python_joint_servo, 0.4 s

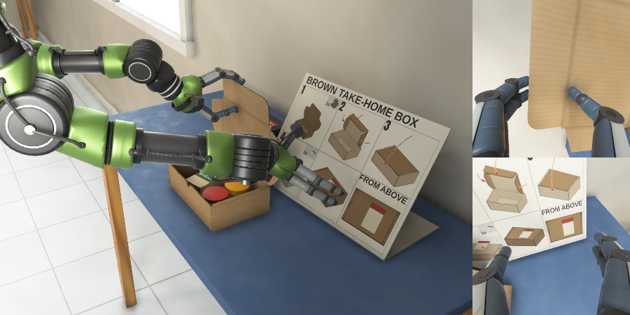R joints 6 11 67 67 -57 26, 688 -179 982, 81 9 -57, 11 -99 0, 126, tips 0 -73 145, 12 72 146, -12 72 146. L joints -23 -7 99 -18 -57 33, 597 94 1070, 98 5 -18, -18 -5 -98, 55, tips 0 34 146, 12 -39 147, -12 -36 147. Torso joints 839. Base. Camera 282 -988 1528, 25 84 -49, 96 -29 -1
right.servo_j([0.113, 0.193, 1.163, 1.169, -0.988, 0.458])
right.gripper.move(0.126)
right.move_thumb(0.000, -0.073, 0.145)
right.move_index(0.012, 0.072, 0.146)
right.move_middle(-0.012, 0.072, 0.146)
left.servo_j([-0.409, -0.120, 1.733, -0.317, -0.990, 0.568])
left.gripper.move(0.055)
left.move_thumb(0.000, 0.034, 0.146)
left.move_index(0.012, -0.039, 0.147)
left.move_middle(-0.012, -0.036, 0.147)
torso.move(0.839)
base.move(0.000, 0.000, 0.000)

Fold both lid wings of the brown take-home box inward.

right.servo_j([0.111, 0.199, 1.152, 1.171, -0.986, 0.456])
right.move_thumb(0.000, -0.074, 0.145)
left.servo_j([-0.452, -0.096, 1.357, -0.920, -0.538, 1.114])
left.gripper.move(0.041)
left.move_thumb(0.000, 0.024, 0.143)
left.move_index(0.012, -0.031, 0.145)
left.move_middle(-0.012, -0.028, 0.145)
